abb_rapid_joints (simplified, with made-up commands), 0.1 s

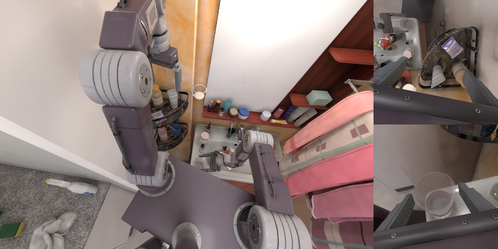R joints -14 95 88 91 48 -4, 298 71 899, -21 71 -67, 96 28 0, 88. L joints 20 8 81 0 92 -20, 362 301 1445, 0 0 -100, 0 100 0, 110. Torso joints 920. Camera 5 32 1819, 49 23 -84, 43 -90 0
T_ROB_R: MoveAbsJ [-13.7,95.3,88.1,90.5,47.9,-4.5], v10, fine, tool0;
T_ROB_R: g_MoveTo 88.0;
T_ROB_L: MoveAbsJ [20.4,7.6,80.6,0.0,91.9,-20.5], v10, fine, tool0;
T_ROB_L: g_MoveTo 110.0;
Set_torso [920.0];

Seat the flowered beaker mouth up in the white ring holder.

T_ROB_R: MoveAbsJ [-13.7,95.2,88.3,90.9,47.8,-4.8], v20, fine, tool0;
